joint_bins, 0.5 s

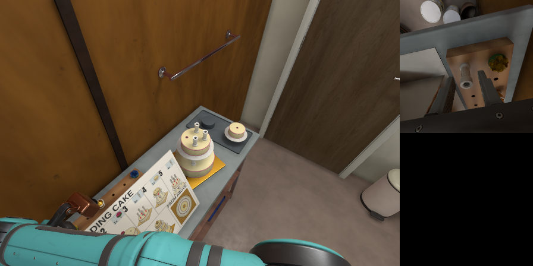R joints -21 18 97 -20 74 118, 753 195 66, 0 -35 -94, 100 0 0, 39. Camera 372 173 763, 35 -59 -72, -83 -56 6

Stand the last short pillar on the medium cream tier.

128 127 127 128 129 127 37
